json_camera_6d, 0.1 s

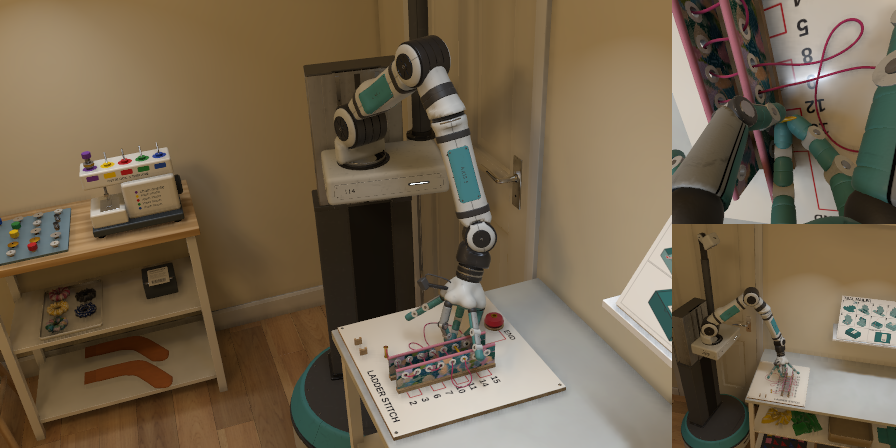R 268 267 1644, -21 96 19, 76 4 65, 5, tips 0 -11 145, 112 -36 130, 7 9 147, -7 8 146, -109 -35 133. Base. Camera 1095, -9 -87 -48
{"arm": {"position": [0.268, 0.267, 1.644], "rotation": [-0.613, -0.278, 0.739, 0.761, 0.042, 0.647], "gripper": 0.005, "thumb": [0.000, -0.011, 0.145], "index": [0.112, -0.036, 0.130], "middle": [0.007, 0.009, 0.147], "ring": [-0.007, 0.008, 0.146], "little": [-0.109, -0.035, 0.133]}, "base": [0.000, 0.000, 0.000]}

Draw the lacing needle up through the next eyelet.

{"arm": {"position": [0.268, 0.267, 1.644], "rotation": [-0.613, -0.278, 0.739, 0.761, 0.042, 0.647], "gripper": 0.000, "thumb": [0.000, -0.005, 0.142], "index": [0.105, -0.034, 0.136], "middle": [0.002, 0.002, 0.142], "ring": [-0.002, 0.003, 0.142], "little": [-0.103, -0.034, 0.137]}, "base": [0.000, 0.000, 0.000]}
